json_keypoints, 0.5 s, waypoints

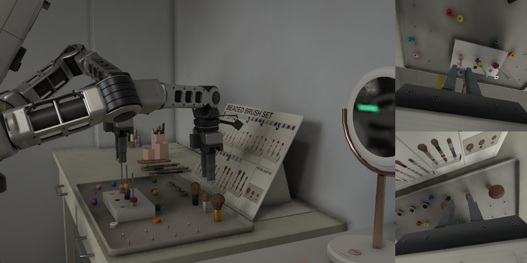R 590 -74 854, 3 0 -100, 2 -100 0, 29. L 375 56 889, 0 0 -100, 10 -99 0, 19. Base. Camera 227 -1116 1147, 30 94 -16, 95 -30 0
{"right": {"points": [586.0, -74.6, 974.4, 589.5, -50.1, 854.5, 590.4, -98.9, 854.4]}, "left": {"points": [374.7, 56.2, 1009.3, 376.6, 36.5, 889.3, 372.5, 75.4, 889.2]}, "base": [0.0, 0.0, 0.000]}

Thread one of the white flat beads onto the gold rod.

{"right": {"points": [568.2, 17.7, 950.6, 583.2, 42.1, 831.6, 584.0, -6.7, 831.7]}, "left": {"points": [375.0, 56.2, 960.0, 376.5, 39.9, 840.0, 373.1, 71.9, 840.0]}, "base": [-0.3, 0.1, 0.000]}
